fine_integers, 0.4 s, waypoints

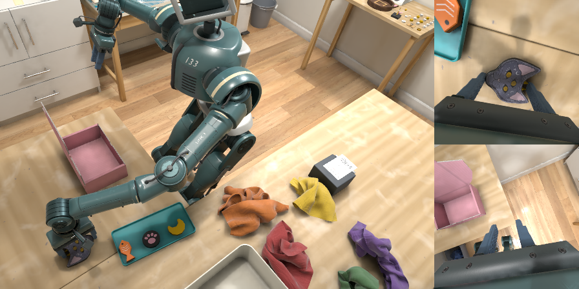R 358 -241 254, 38 0 -92, -2 -100 0, 39. L 622 297 14, 0 -1 -100, 99 16 0, 87. Base. Camera 529 787 985, -39 -51 -76, -86 51 10
35813,-24067,25438,30808,-291,6086,3887,62240,29685,1384,20295,23927,-77,8711,0,0,0

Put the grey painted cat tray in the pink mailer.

35762,-24093,25453,30733,-296,6054,3887,60954,29440,9703,20418,23825,-145,7820,1,-7,0
